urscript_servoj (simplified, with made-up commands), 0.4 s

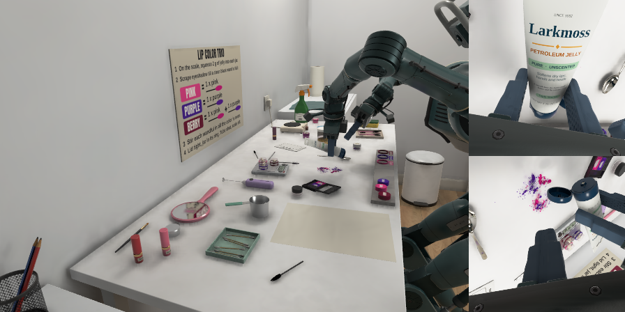R joints 98 52 -102 138 -127 51 -77, 402 -62 115, 50 51 -70, -10 84 53, 0. L joints 122 22 -127 103 -58 50 62, 444 41 92, 3 -23 -97, 0 -97 23, 40. Torso joints 261. Base. Camera 296 1169 458, 40 -86 -32, -91 -41 -5
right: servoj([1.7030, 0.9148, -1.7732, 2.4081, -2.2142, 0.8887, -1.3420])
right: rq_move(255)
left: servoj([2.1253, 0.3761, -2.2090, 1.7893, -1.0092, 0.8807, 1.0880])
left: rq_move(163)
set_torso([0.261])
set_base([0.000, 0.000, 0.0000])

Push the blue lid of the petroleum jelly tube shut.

right: servoj([1.7585, 0.9843, -1.9457, 2.4892, -2.1210, 0.7782, -2.0537])
left: servoj([2.0627, 0.2947, -2.2051, 1.7528, -0.7738, 1.0496, 1.3125])
left: rq_move(187)
